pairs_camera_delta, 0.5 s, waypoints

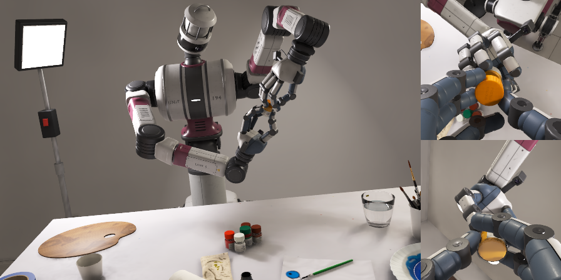R 170 -83 1230, 35 -78 -51, -78 -55 30, 19, tips 0 -18 144, 23 -9 139, 0 19 146, -23 11 146. L 185 -108 1198, -37 78 51, 88 12 45, 17, tips 0 15 143, 23 -14 147, 0 -19 147, -23 8 139. Camera 550, -10 -97 -22

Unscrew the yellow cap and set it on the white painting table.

R: position x=+0 y=+1 z=+1 rotation rx=-0.2 ry=+0.3 rz=+0.6 grip=-15 thumb thumb_x=+0 thumb_y=+26 thumb_z=-13 index index_x=+0 index_y=+0 index_z=+0 middle middle_x=+0 middle_y=-22 middle_z=-9 ring ring_x=+0 ring_y=-20 ring_z=-9 | L: position x=+1 y=-1 z=+2 rotation rx=+5.2 ry=-10.7 rz=-7.3 grip=-17 thumb thumb_x=+0 thumb_y=-27 thumb_z=-15 index index_x=+0 index_y=+19 index_z=-9 middle middle_x=+0 middle_y=+20 middle_z=-8 ring ring_x=+0 ring_y=+0 ring_z=+0
